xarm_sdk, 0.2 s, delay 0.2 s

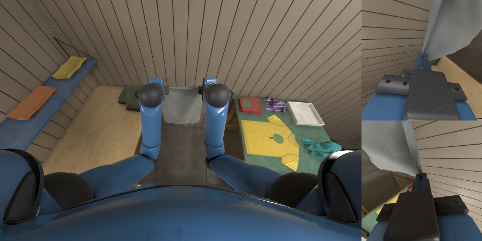R 554 -118 550, 81 0 -59, 59 0 81, 4. L 554 97 549, 81 0 -59, -59 0 -81, 3. Base. Head 0 58. Camera 100 1 968, 53 0 -85, 0 -100 0
right.set_servo_cartesian([554.3, -118.4, 549.8, 126.2, -0.1, 90.0])
right.set_gripper_position(39)
left.set_servo_cartesian([554.2, 96.9, 549.1, -126.1, 0.1, -90.1])
left.set_gripper_position(25)
base.move(0.0, 0.0, 0.0)
head.move(0.0, 58.0)

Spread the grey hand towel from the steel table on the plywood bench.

right.set_servo_cartesian([553.6, -119.3, 550.1, 126.2, 0.0, 90.1])
right.set_gripper_position(12)
left.set_servo_cartesian([553.4, 96.1, 549.6, -126.1, 0.0, -90.0])
left.set_gripper_position(9)
base.move(51.7, -5.1, 0.6)
